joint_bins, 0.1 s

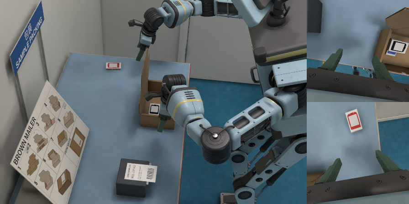R joints 79 47 -59 91 57 -84 38, 587 -322 110, 31 -3 -95, -2 -100 3, 88. L joints 94 40 -80 111 69 -89 64, 480 158 135, 18 -2 -98, -11 -99 0, 76. Torso joints 459. Base. Camera 529 1417 1435, -1 -72 -69, -100 -2 3

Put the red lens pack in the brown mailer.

132 118 128 104 128 137 111 205 128 128 128 128 128 128 128 177 128 128 128 128
